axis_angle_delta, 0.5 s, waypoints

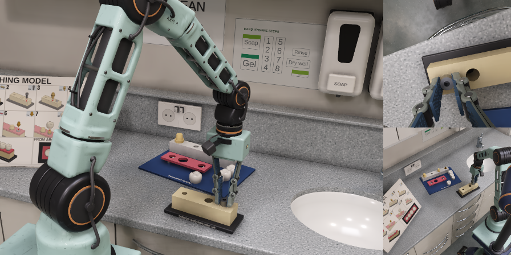R 402 -199 78, 0 -1 -100, 9 100 -1, 19. Base. Camera -515 -394 639, 88 28 -37, 32 -95 4

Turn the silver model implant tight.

position: -0.1 0.0 0.0; rotation: 0.00 0.00 -1.00 59.7; gripper: 0.0
base: 0.0 0.0 0.0
